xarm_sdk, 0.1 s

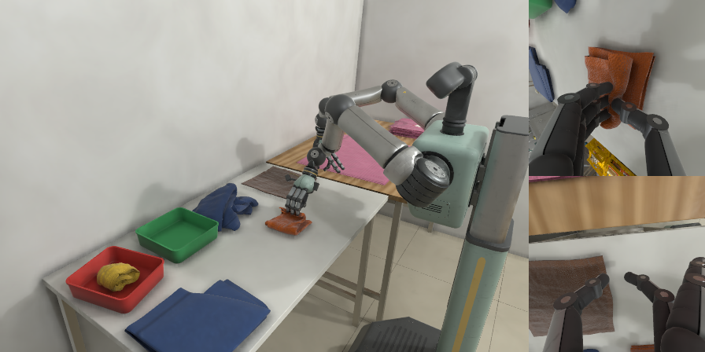R 611 -254 82, -2 0 -100, -100 3 2, 21, tips 0 -20 145, 23 101 131, 0 19 147, -23 101 131. L 526 138 51, 3 61 -79, -5 -79 -61, 0, tips 0 1 140, 23 -15 147, 0 -16 150, -23 -15 146. Base. Camera -90 1233 764, 52 -75 -41, -82 -57 0
right.set_servo_cartesian([611.1, -254.3, 82.0, 178.6, -0.2, -91.7])
right.set_gripper_position(144)
right.move_thumb(0.0, -20.4, 144.7)
right.move_index(23.0, 100.7, 131.0)
right.move_middle(0.0, 18.6, 146.9)
right.move_ring(-23.0, 100.6, 131.0)
left.set_servo_cartesian([526.2, 138.1, 50.5, -142.3, 0.4, -3.3])
left.set_gripper_position(0)
left.move_thumb(0.0, 1.3, 139.9)
left.move_index(23.0, -14.7, 146.9)
left.move_middle(0.0, -15.5, 149.7)
left.move_ring(-23.0, -15.1, 146.4)
base.move(0.0, 0.0, 0.0)

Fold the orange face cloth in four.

right.set_servo_cartesian([611.1, -254.6, 81.9, 178.6, -0.2, -91.7])
right.set_gripper_position(148)
right.move_thumb(0.0, -21.0, 145.1)
right.move_index(23.0, 103.2, 128.5)
right.move_middle(0.0, 19.0, 147.0)
right.move_ring(-23.0, 103.6, 128.1)
left.set_servo_cartesian([526.1, 137.8, 48.8, -143.2, 0.3, -2.8])
left.move_thumb(0.0, -12.6, 131.7)
left.move_middle(0.0, 6.9, 140.3)
left.move_ring(-23.0, -14.8, 146.3)
base.move(0.0, 0.1, 0.0)
